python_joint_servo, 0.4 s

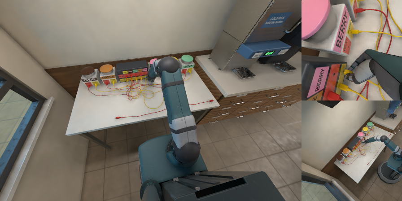R joints -2 52 88 6 122, 763 43 35, 70 53 -48, 1 -68 -73, 2, tips 15 34 124, 16 58 125, 7 45 62. Torso joints 612. Base. Head -12 55. Camera 10 158 733, 56 -12 -82, -21 -98 0
arm.servo_j([-0.031, 0.899, 1.535, 0.107, 2.125])
arm.gripper.move(0.002)
arm.move_thumb(0.015, 0.034, 0.124)
arm.move_index(0.016, 0.058, 0.125)
arm.move_middle(0.007, 0.045, 0.062)
torso.move(0.612)
base.move(0.000, 0.000, 0.000)
head.move(-0.211, 0.959)

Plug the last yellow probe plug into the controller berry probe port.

arm.servo_j([-0.037, 0.924, 1.453, 0.211, 2.186])
arm.gripper.move(0.000)
arm.move_thumb(0.018, 0.057, 0.115)
arm.move_index(0.020, 0.034, 0.115)
head.move(-0.208, 0.957)
